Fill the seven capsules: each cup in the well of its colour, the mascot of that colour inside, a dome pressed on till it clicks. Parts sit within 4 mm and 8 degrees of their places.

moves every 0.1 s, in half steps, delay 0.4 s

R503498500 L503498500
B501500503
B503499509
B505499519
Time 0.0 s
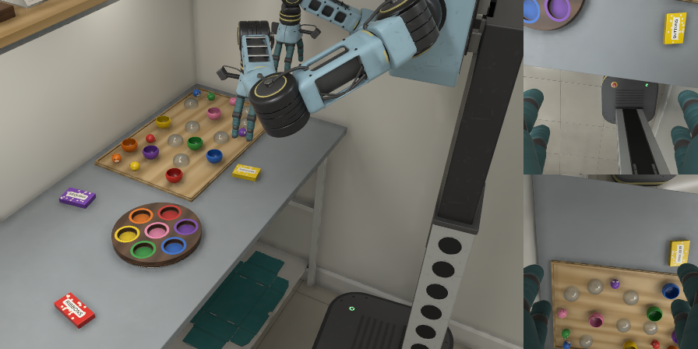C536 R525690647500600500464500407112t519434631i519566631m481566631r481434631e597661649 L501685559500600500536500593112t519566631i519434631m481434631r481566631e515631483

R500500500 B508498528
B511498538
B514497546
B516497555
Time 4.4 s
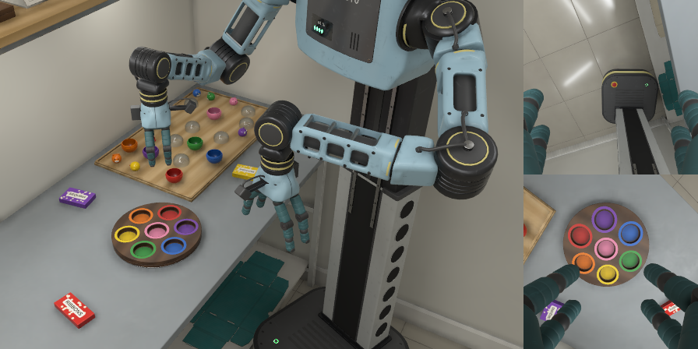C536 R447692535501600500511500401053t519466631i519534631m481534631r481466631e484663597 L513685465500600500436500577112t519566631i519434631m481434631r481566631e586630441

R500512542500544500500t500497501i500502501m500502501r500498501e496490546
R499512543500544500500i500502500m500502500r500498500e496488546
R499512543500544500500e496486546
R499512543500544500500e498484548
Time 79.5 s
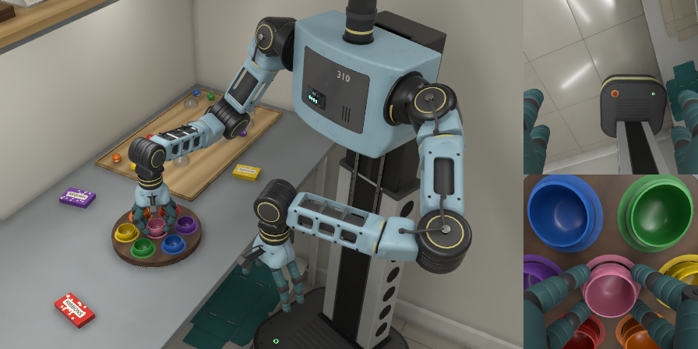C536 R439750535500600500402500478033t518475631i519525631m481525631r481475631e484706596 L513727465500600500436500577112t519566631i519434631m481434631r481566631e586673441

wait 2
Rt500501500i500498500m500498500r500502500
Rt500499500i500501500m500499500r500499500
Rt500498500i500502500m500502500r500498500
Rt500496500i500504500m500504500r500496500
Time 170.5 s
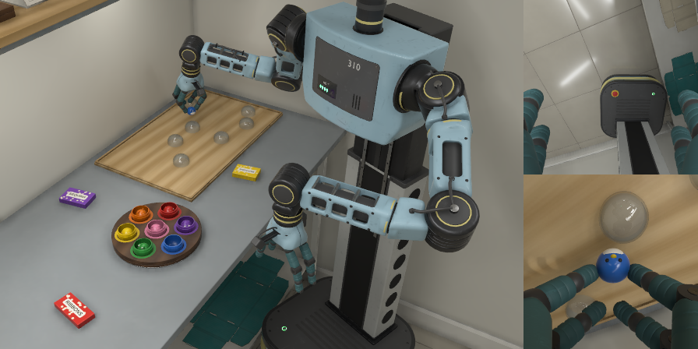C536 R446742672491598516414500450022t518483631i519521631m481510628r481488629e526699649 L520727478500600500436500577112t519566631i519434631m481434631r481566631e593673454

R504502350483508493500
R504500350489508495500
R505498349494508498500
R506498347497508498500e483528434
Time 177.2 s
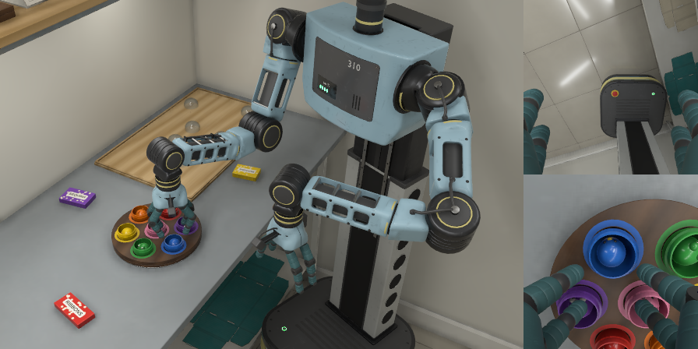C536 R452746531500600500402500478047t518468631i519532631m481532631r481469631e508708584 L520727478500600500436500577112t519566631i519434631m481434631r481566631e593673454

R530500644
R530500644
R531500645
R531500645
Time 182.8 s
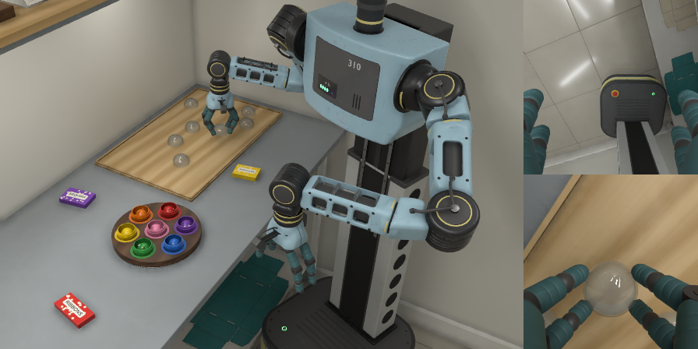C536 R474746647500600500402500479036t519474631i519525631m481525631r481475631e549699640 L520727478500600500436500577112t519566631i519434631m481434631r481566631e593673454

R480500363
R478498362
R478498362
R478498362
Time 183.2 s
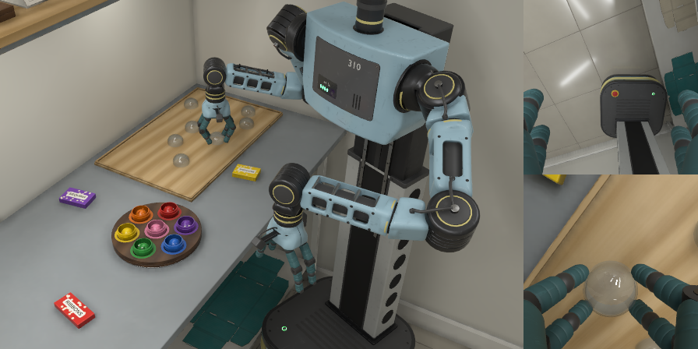C536 R471746629500600501402500479036t519474631i519525631m481525631r481475631e546703635 L520727478500600500436500577112t519566631i519434631m481434631r481566631e593673454

R480498363t500504499i500494499m500494499
R480498360t500505498i500492498m500493498r500508498
R480498360i500491498m500492498r500509498
R480498360t500505499
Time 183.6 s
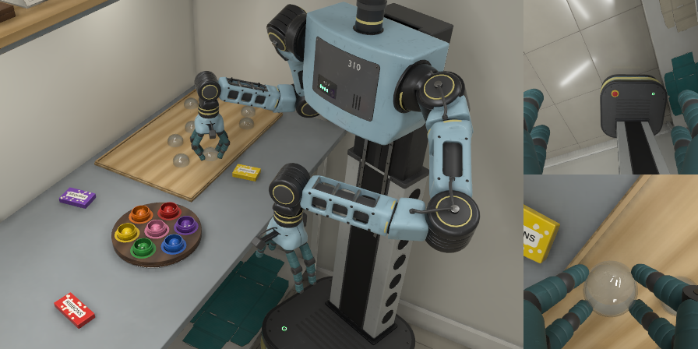C536 R468746608500600501402500479036t519474631i519525631m481525631r481475631e539709628 L520727478500600500436500577112t519566631i519434631m481434631r481566631e593673454

R480498363
R480498363
R480498363
R478498362
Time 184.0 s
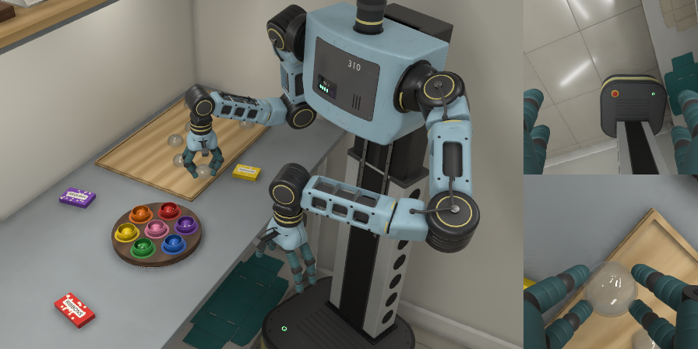C536 R465746588500600501402500479035t519474630i519525631m481524631r481475631e532712621 L520727478500600500436500577112t519566631i519434631m481434631r481566631e593673454

R480498363
R481498371
R484498385
R488498410
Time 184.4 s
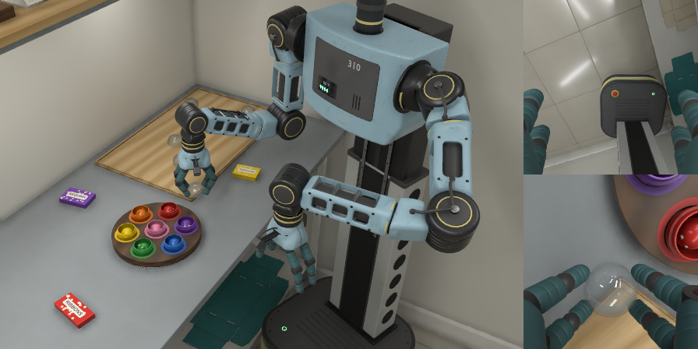C536 R461746564500600501402500479034t519475631i519525631m481524631r481475631e521714605 L520727478500600500436500577112t519566631i519434631m481434631r481566631e593673454

R491498434
R495498462
Rt500504499i500493498m500493498r500507498
Rt500503500i500495499m500495499r500505499
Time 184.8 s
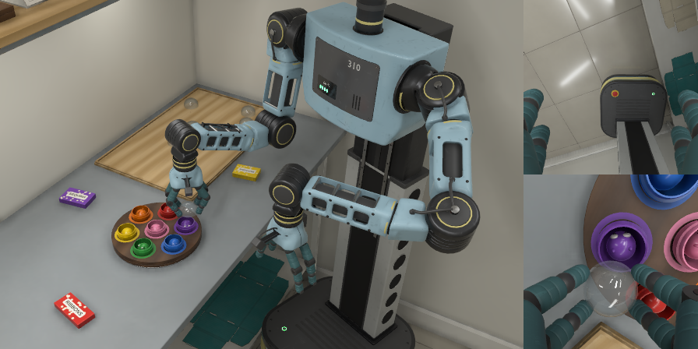C536 R458746545500600501402500479034t519475631i519525631m481524631r481475631e514712592 L520727478500600500436500577112t519566631i519434631m481434631r481566631e593673454

hold
hold
R503504500t500506498i500490497m500490497r500511497
R503508500t500509497i500485496m500486496r500515496
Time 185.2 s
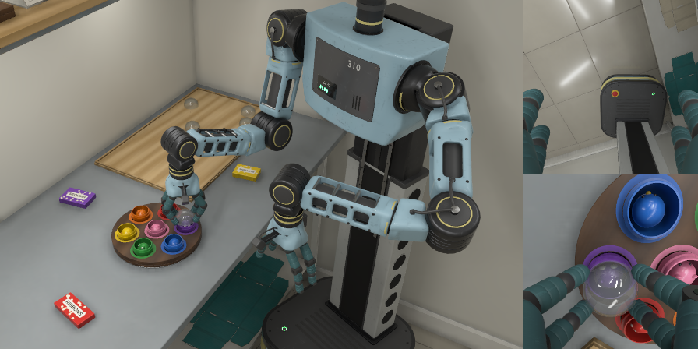C536 R458745540500600501402500479035t519474631i519526631m481525631r481475631e513711589 L520727478500600500436500577112t519566631i519434631m481434631r481566631e593673454

R503512500t500510497r500516495
R503514500i500485496m500486496
R502518501
R502522501
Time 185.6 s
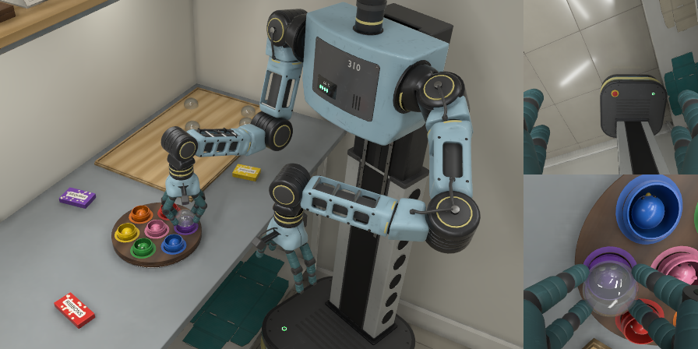C536 R458746540500600500402500479035t519475631i519525631m481524631r481475631e513711589 L520727478500600500436500577112t519566631i519434631m481434631r481566631e593673454

R502524501
R502526501i500483495m500484495r500516495
R502526501t499510497i500481494m500482494r500518494
R502522501t500512497i500479493m500480493r500520493
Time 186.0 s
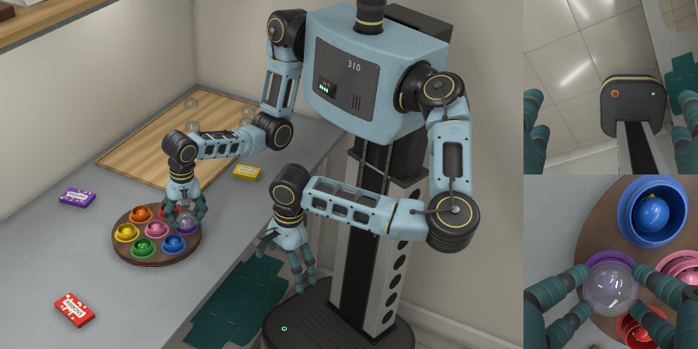C536 R458748540500600500402500479034t519475630i519525631m481524631r481476631e514711589 L520727478500600500436500577112t519566631i519434631m481434631r481566631e593673454

R502512501i500478493m500479493r500521493
R502500501t500512497
R502490501
R502484501
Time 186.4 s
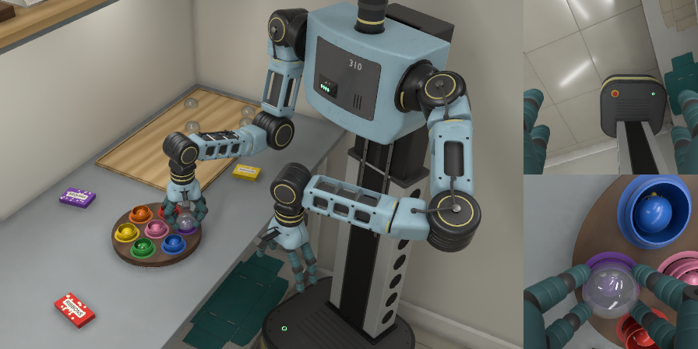C536 R458749540499600500402499479033t519476630i519525630m481524630r481476630e514711590 L521727478500600500436500577112t519566631i519434631m481434631r481566631e593673454

R502484501
R503486502t499510498i500482495m500483495r500518495
Rt499508498i500485496m500487496r500514496
hold
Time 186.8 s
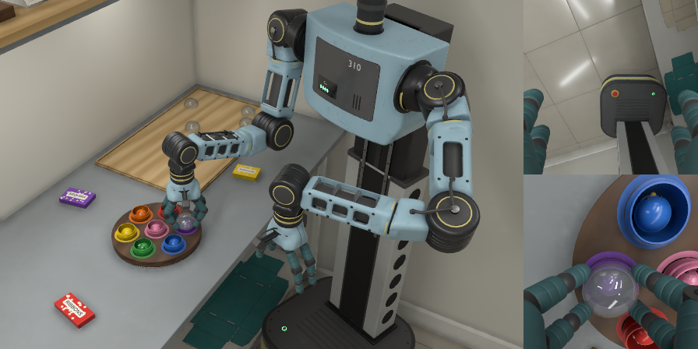C536 R458749540500600500402500479033t519475630i519525630m481523630r481476630e514711589 L520728478500600500436500577112t519566631i519434631m481434631r481566631e593673454

Rr500515496
hold
hold
R502506501
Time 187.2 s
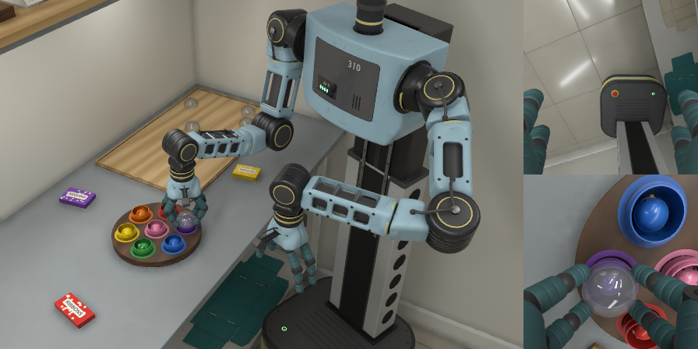C536 R458747540500600500402500479034t519475630i519525631m481524630r481475630e514711589 L520727478500600500436500577112t519566631i519434631m481434631r481566631e593673454

R500512503
R500512503
R500508503
hold
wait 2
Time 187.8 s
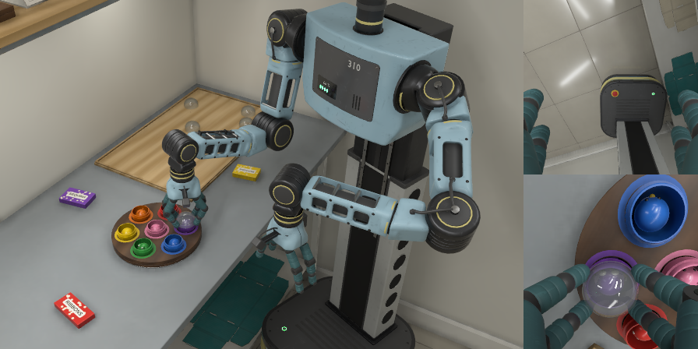C536 R458748540500600500402500479034t519475630i519525631m481524630r481475630e514711589 L520727478500600500436500577112t519566631i519434631m481434631r481566631e593673454

Rt500504499i500492498m500493498r500508498
Rt500499500i500499500m500499500r500499500
Rt500498500i500502500m500502500r500498500
Rt500496500i500504500m500504500r500496500
Rt500494500i500506500m500507500r500494500
Rt499494500i500506500m500507500r500494500
Rt499497500i500504500
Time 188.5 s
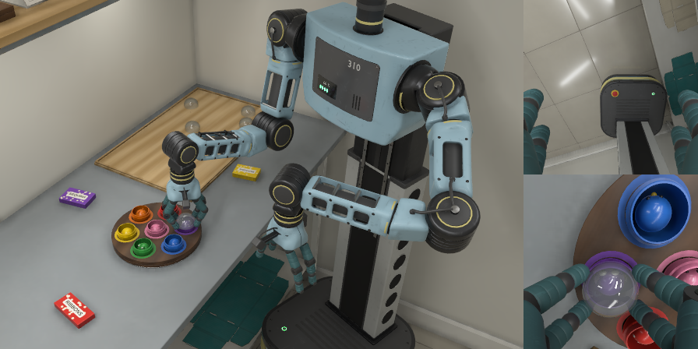C536 R458749540500600500402500479037t519473630i519527631m481525631r481474631e514711590 L520727478500600500436500577112t519566631i519434631m481434631r481566631e593673454

Rt500499501
R502492501t500500501m500501501
R502480501
R500468500
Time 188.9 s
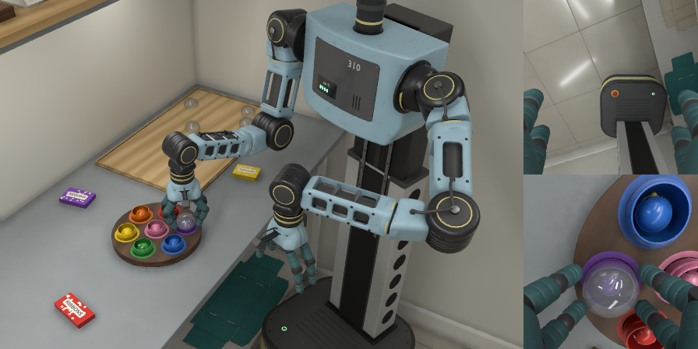C536 R458749540500600500402500479048t519468630i519532631m481531631r481469631e514711590 L520727478500600500436500577112t519566631i519434631m481434631r481566631e593673454

R499456502
R499456509
R498464520
R494478543
R491488567e524506507
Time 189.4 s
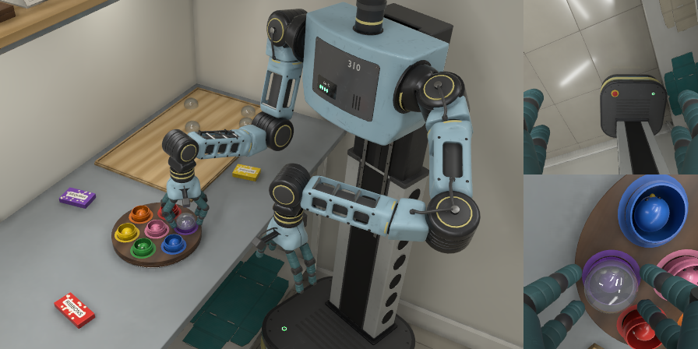C536 R458746540500600500402500479049t519468631i519533631m481533631r481467630e513711589 L520727478500600500436500577112t519566631i519434631m481434631r481566631e593673454

R486496596e540506502
R485502617e549506500
R482510632e540506516
R482518639e528510537
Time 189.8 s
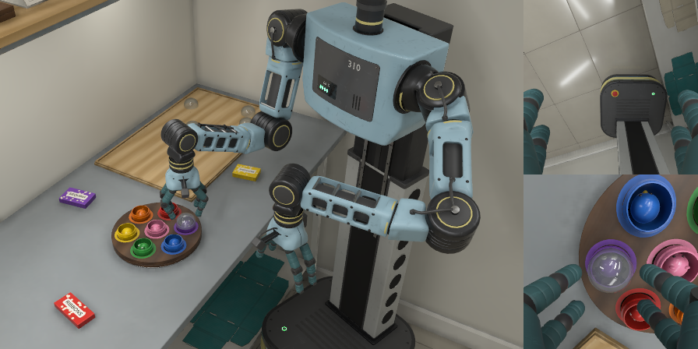C536 R458741542500600500402500479049t519468631i519533631m481533631r481467630e513711590 L520727478500600500436500577112t519566631i519434631m481434631r481566631e593673454

R479526643
R478530644
R478526644
R479516643
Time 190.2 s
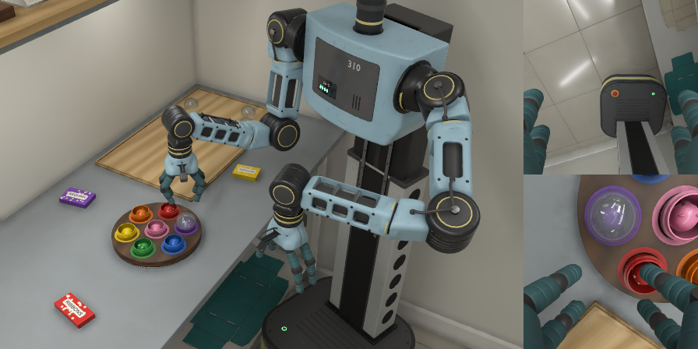C536 R455741560500600499402500479049t519468631i519533631m481533631r481467630e520712592 L520727478500600500436500577112t519566631i519434631m481434631r481566631e593673454

R479508643
R479502643
R481500636
R482500625
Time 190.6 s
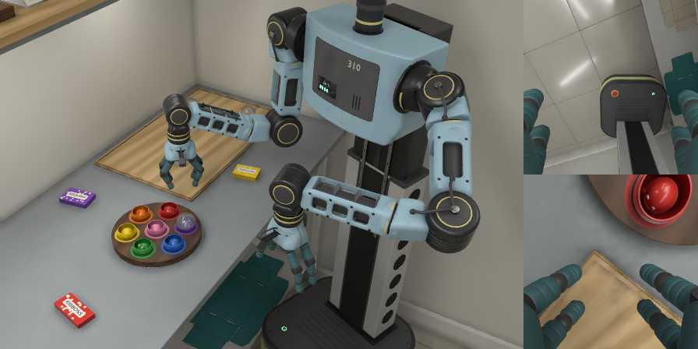C536 R451745582500600499402500479049t519468631i519533631m481533631r481467630e521714602 L520727478500600500436500577112t519566631i519434631m481434631r481566631e593673454

R484500604
R489498581
R493498554
hold
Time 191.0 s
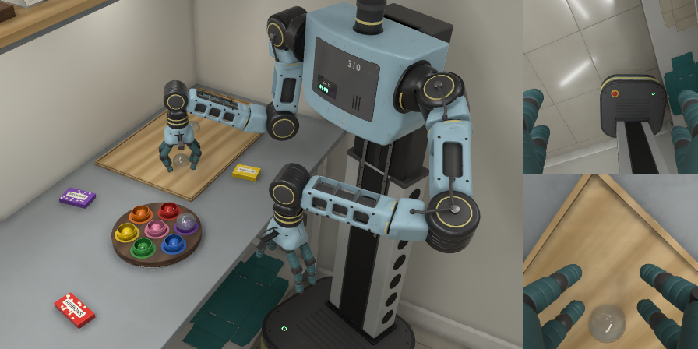C536 R447746604500600499402500479049t519468631i519533631m481533631r481467630e520714612 L520727478500600500436500577112t519566631i519434631m481434631r481566631e593673454

hold
hold
hold
hold
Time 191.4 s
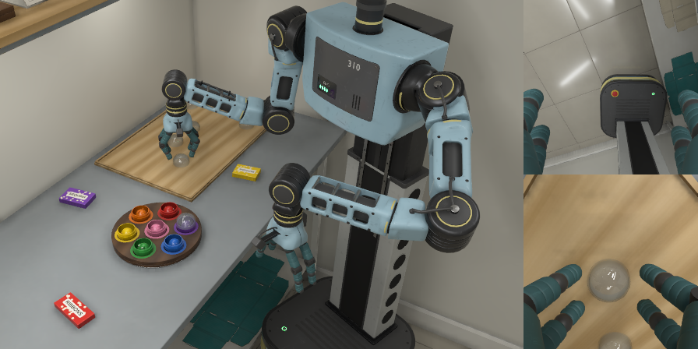C536 R445746616500600500402500479049t519468631i519533631m481533631r481467630e519713616 L520727478500600500436500577112t519566631i519434631m481434631r481566631e593673454

hold
hold
R503498500
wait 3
R503514502
R503528502
R503540502
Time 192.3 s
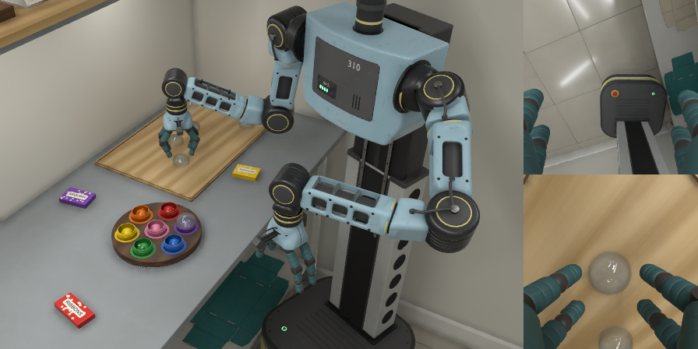C536 R445746617500600500402500479049t519468631i519533631m481533631r481467630e519713617 L520727478500600500436500577112t519566631i519434631m481434631r481566631e593673454

R503544502
R503538502
R502528501
R502516501
hold
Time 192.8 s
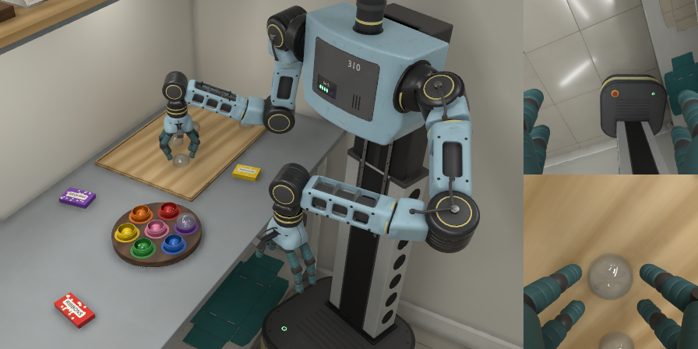C536 R445749617500600500402500479049t519468631i519533631m481533631r481467630e520713616 L520727478500600500436500577112t519566631i519434631m481434631r481566631e593673454

hold
hold
hold
Rt500511500i500489501m500489500r500511501
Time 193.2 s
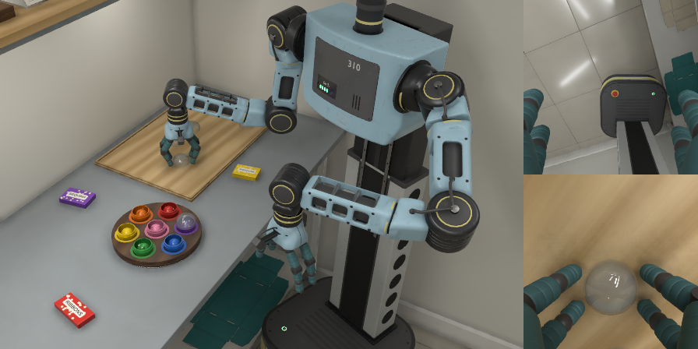C536 R445755617500600500402500479049t519468631i519533631m481533631r481467630e521713616 L520727478500600500436500577112t519566631i519434631m481434631r481566631e593673454

Rt500503499i500495500m500495499r500504500
Rt500504499m500496499r500503500
Rt500501500i500495500m500494500r500505500
Rt500499500i500499500m500495500r500505500
Ri500501500m500499500
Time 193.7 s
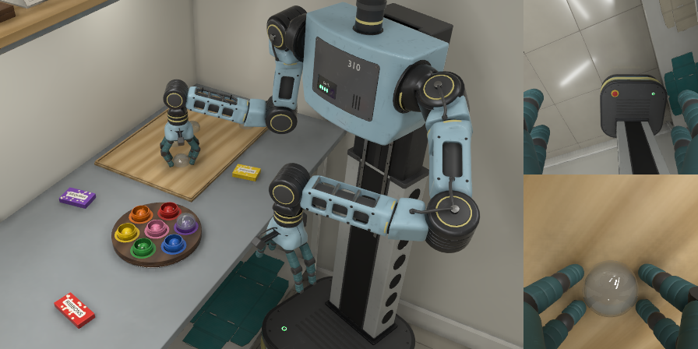C536 R445755617500600500402500479041t519472631i519529631m481529632r481471631e521713616 L520727478500600500436500577112t519566631i519434631m481434631r481566631e593673454

Rt500503500i500496499m500497499r500504499
Rt500505499i500493498m500493498r500507498
R502492501t500506499i500491498m500491498r500507498
R502478501t500503499i500493498m500493498
R502464501i500494499
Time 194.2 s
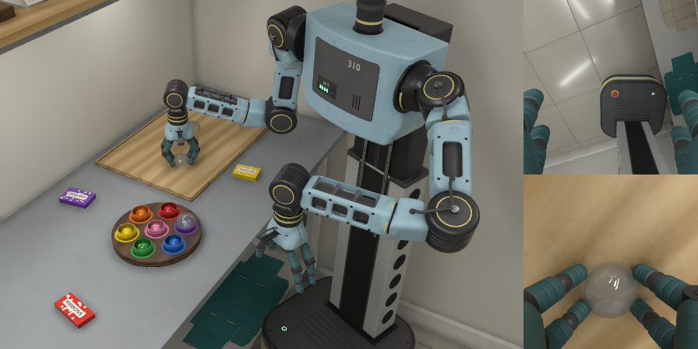C536 R445755617500600500402500479038t519472631i519527631m481526631r481474631e521713616 L520727478500600500436500577112t519566631i519434631m481434631r481566631e593673454

R502452501
R500452493
R497460480t500503500i500494499
R490474459
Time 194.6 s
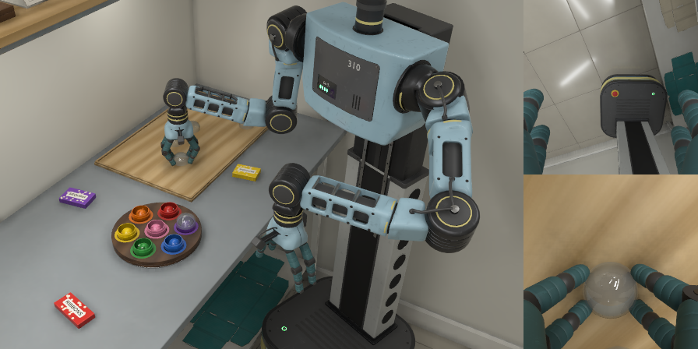C536 R446753617500600500402500479034t519474631i519525631m481525631r481475631e521713616 L520727478500600500436500577112t519566631i519434631m481434631r481566631e593673454

R481486434t500504499r500507498
R474494410m500494499
R468498386i500493499m500493499r500508498
R464498371i500493498
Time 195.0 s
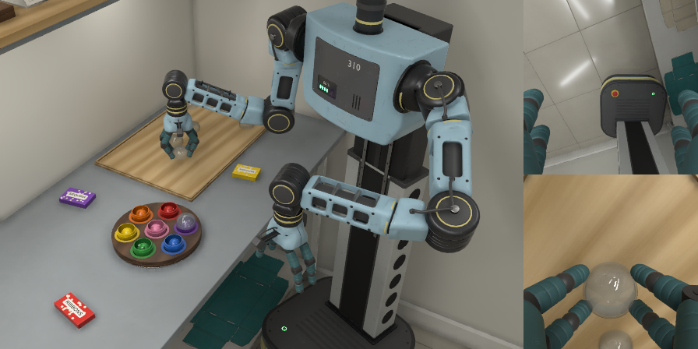C536 R445746615500600500402500479034t519474631i519525631m481525631r481475631e518713616 L520727478500600500436500577112t519566631i519434631m481434631r481566631e593673454

R463498363i500492498m500492498
R462498360t500504499i500491498m500491498r500509498
R461498359
R461496359
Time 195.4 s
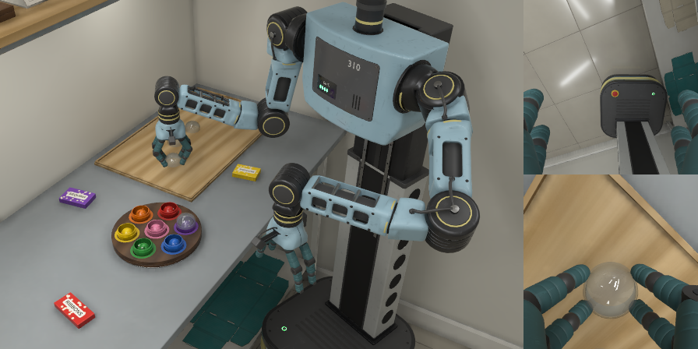C536 R440746599500600501402500479034t519475630i519525631m481525631r481475631e513713609 L520727478500600500436500577112t519566631i519434631m481434631r481566631e593673454

R461496359i500492498
R463496366497498500500
R465498377
R473498397
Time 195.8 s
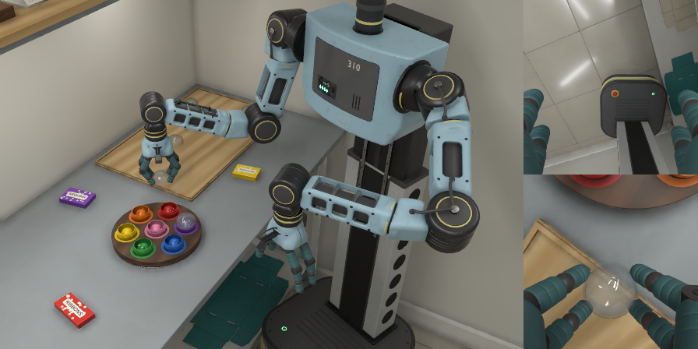C536 R434746577500600501402501479033t519475630i519524631m481524631r481475631e505711598 L520727478500600500436500577112t519566631i519434631m481434631r481566631e593673454

R478498420
R487498446
hold
hold
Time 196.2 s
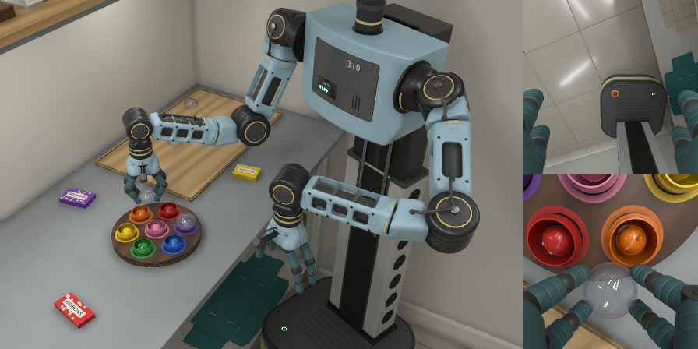C536 R428746557501600501402501478033t519475630i519524631m481524631r481475631e497705587 L520727478500600500436500577112t519566631i519434631m481434631r481566631e593673454

hold
hold
hold
R502504501t500509498i500486496m500486496r500515496
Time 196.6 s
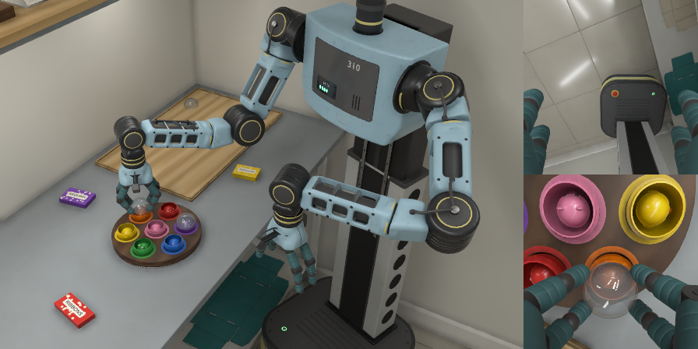C536 R427745550500600500402500478034t519475630i519524631m481524631r481475631e495703583 L520727478500600500436500577112t519566631i519434631m481434631r481566631e593673454

R500508500t500513497i500479493m500479493r500522493
R500512500t500514496i500478492m500479492r500523492
R502514501m500479492
R502518501
R503522502
R502524501
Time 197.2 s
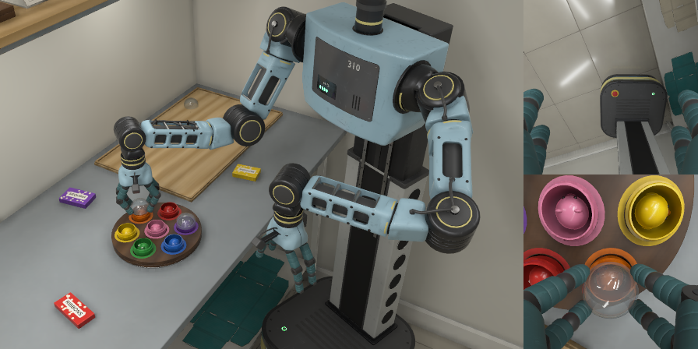C536 R427746550500600500402500478033t519475630i519524631m481524631r481475631e495703583 L520727478500600500436500577112t519566631i519434631m481434631r481566631e593673454

R502524501
R502524501
R502520501500500500500
R502510501
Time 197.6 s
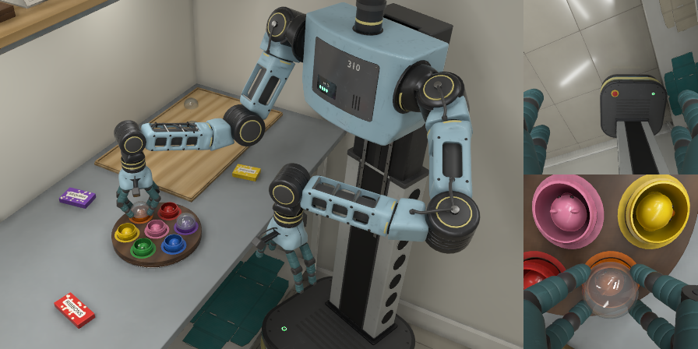C536 R427749550500600500402500478032t519476630i519524631m481524631r481475631e495703583 L520727478500600500436500577112t519566631i519434631m481434631r481566631e593673454

R502500501
R502490501
R502482501
R502482501
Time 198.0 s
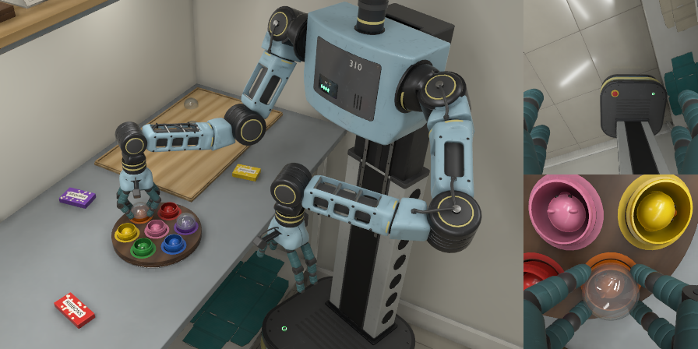C536 R427749550499600499402499478032t519476630i519524630m481524630r481476630e495703583 L521727478500600500436500577112t519566631i519434631m481434631r481566631e593673454

hold
hold
hold
hold
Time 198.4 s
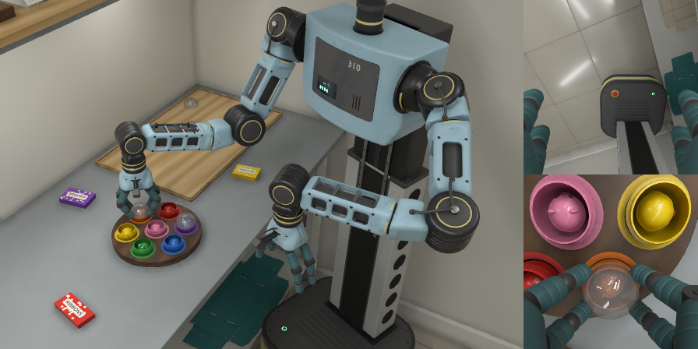C536 R426748550500600500402500478032t519476630i519524630m481524630r481476630e495703583 L520727478500600500436500577112t519566631i519434631m481434631r481566631e593673454

hold
hold
R502506501
R502512501
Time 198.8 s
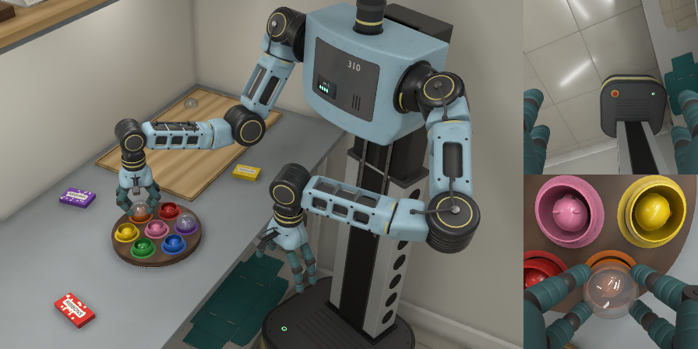C536 R427747550500600500402500478032t519476630i519524630m481524630r481476630e495703583 L520727478500600500436500577112t519566631i519434631m481434631r481566631e593673454

R502512501
hold
R500502503
hold
hold
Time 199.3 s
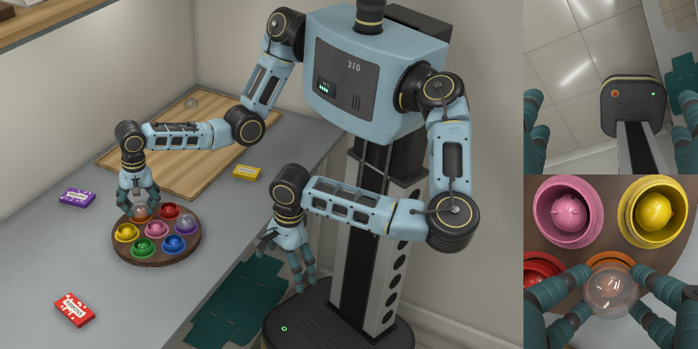C536 R427748550500600500402500478032t519476630i519524630m481524630r481476630e495703583 L520727478500600500436500577112t519566631i519434631m481434631r481566631e593673454

hold
Rt499509498i500483495m500484495r500516495
Rt500503500i500494499m500494499r500506499
Rt500499500i500501500m500501500r500499500
Rt500497500i500503500m500503500r500497500
Rt500495500i500505500m500505500r500495500
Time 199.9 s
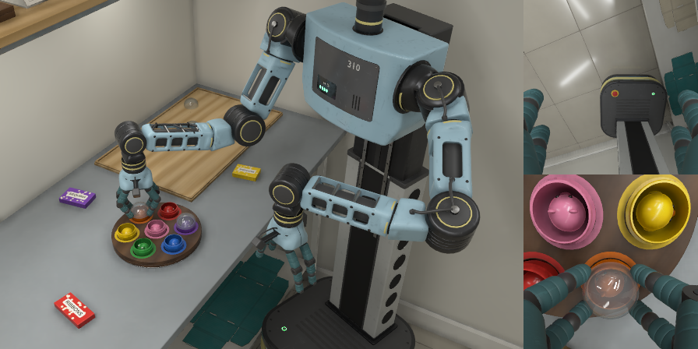C536 R426749550500600500402500478032t519476630i519524630m481524630r481476630e495703584 L520727478500600500436500577112t519566631i519434631m481434631r481566631e593673454

Rt500494500i500506500m500507500r500494500
Rt499494500i500506500
Rt499497500i500503500m500504500
R502496501
R502486501
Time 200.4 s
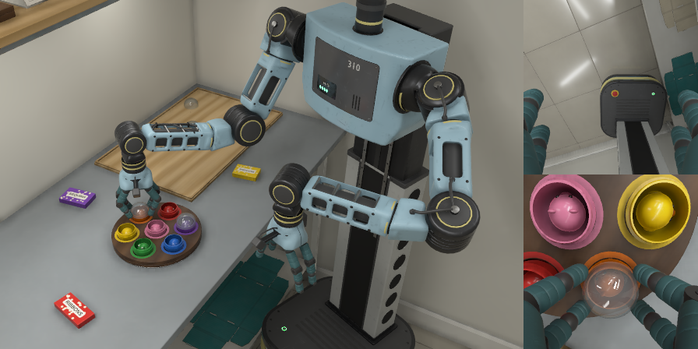C536 R426749550500600500402500478040t519472630i519528631m481528631r481472631e495703584 L520727478500600500436500577112t519566631i519434631m481434631r481566631e593673454

R502474501
R502462501
R502456504
R504460515
